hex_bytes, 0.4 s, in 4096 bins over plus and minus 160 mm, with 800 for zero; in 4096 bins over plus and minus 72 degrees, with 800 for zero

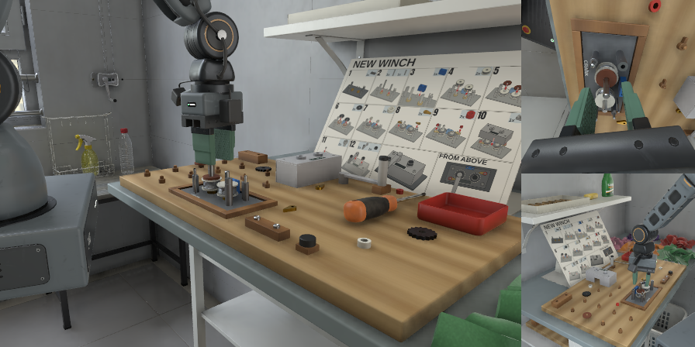R -78 125 651, 0 100 0, 58 0 81, 36. Camera 219, 0 24 97, 100 0 0

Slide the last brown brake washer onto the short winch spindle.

9B496973A7FF7FC7FF969
